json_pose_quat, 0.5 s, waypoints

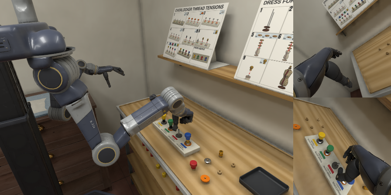R 522 -182 87, -2 8 -100, 87 50 2, 22, tips 17 21 106, 17 73 108, 6 44 74, -10 40 66, -21 39 59. L 399 351 201, 50 0 -87, -87 0 -50, 96, tips 15 12 123, 21 -106 124, 4 -106 125, -13 -107 122, -28 -104 102. Base. Camera 93 -819 589, 36 84 -41, 90 -43 -8
{"right": {"position": [0.522, -0.182, 0.087], "rotation": [0.027, -0.500, -0.865, -0.029], "gripper": 0.022, "thumb": [0.017, 0.021, 0.106], "index": [0.017, 0.073, 0.108], "middle": [0.006, 0.044, 0.074], "ring": [-0.010, 0.040, 0.066], "little": [-0.021, 0.039, 0.059]}, "left": {"position": [0.399, 0.351, 0.201], "rotation": [0.181, -0.682, 0.684, -0.184], "gripper": 0.096, "thumb": [0.015, 0.012, 0.123], "index": [0.021, -0.106, 0.124], "middle": [0.004, -0.106, 0.125], "ring": [-0.013, -0.107, 0.122], "little": [-0.028, -0.104, 0.102]}, "base": [0.000, 0.000, 0.000]}

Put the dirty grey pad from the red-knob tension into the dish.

{"right": {"position": [0.521, -0.177, 0.082], "rotation": [0.027, -0.500, -0.865, -0.030], "middle": [0.006, 0.043, 0.073], "ring": [-0.010, 0.041, 0.066]}}
